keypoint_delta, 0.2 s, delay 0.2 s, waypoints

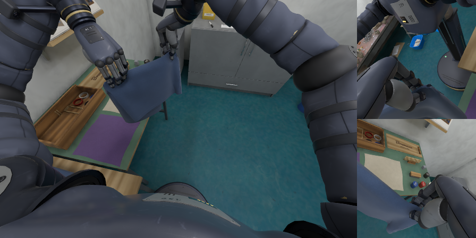R -36 246 442, -1 100 1, -69 -1 72, 3, tips 12 34 124, 22 51 126, 3 52 127, -13 47 122, -28 49 109. L -193 246 292, 0 100 -2, -69 1 72, 2, tips 16 -31 124, 21 -48 125, 4 -48 126, -13 -48 122, -28 -49 110. Base. Head 12 56. Camera 598, 0 83 56, 100 0 0

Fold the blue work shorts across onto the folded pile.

R499499499499499502505499495t508541480i497477488m503483491r500500500l500501500 L500499497503500499497500506t504463482i498521489m501511493r500502500l500499500 B499500518
